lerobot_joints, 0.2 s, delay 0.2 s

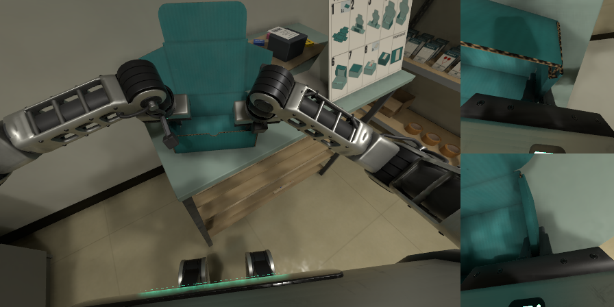R joints 46 27 -54 115 30 -101 59, 470 -104 26, 49 0 -87, 0 -100 0, 9. L joints 63 34 -70 112 -138 91 -111, 493 106 38, 51 0 -86, 0 100 0, 9. Torso joints 344. Base. Head -6 54. Camera 112 -8 388, 59 -6 -81, -10 -99 0
{"right_j1.pos": 46.0, "right_j2.pos": 27.4, "right_j3.pos": -53.6, "right_j4.pos": 115.3, "right_j5.pos": 30.4, "right_j6.pos": -101.2, "right_j7.pos": 59.1, "right_grip.pos": 8, "left_j1.pos": 63.2, "left_j2.pos": 33.6, "left_j3.pos": -70.4, "left_j4.pos": 111.6, "left_j5.pos": -138.1, "left_j6.pos": 90.8, "left_j7.pos": -111.0, "left_grip.pos": 8, "t1.pos": 344.3, "forward.pos": 0.0, "left.pos": 0.0, "turn_left.pos": 0.0, "pan.pos": -6.0, "tilt.pos": 54.0}

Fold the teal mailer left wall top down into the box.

{"right_j1.pos": 45.8, "right_j2.pos": 27.9, "right_j3.pos": -53.8, "right_j4.pos": 115.8, "right_j5.pos": 29.5, "right_j6.pos": -100.4, "right_j7.pos": 59.0, "right_grip.pos": 0, "left_j1.pos": 61.3, "left_j2.pos": 34.3, "left_j3.pos": -72.1, "left_j4.pos": 111.1, "left_j5.pos": -141.1, "left_j6.pos": 87.9, "left_j7.pos": -110.6, "left_grip.pos": 8, "t1.pos": 343.3, "forward.pos": 0.0, "left.pos": 0.0, "turn_left.pos": 0.0, "pan.pos": -6.0, "tilt.pos": 54.0}
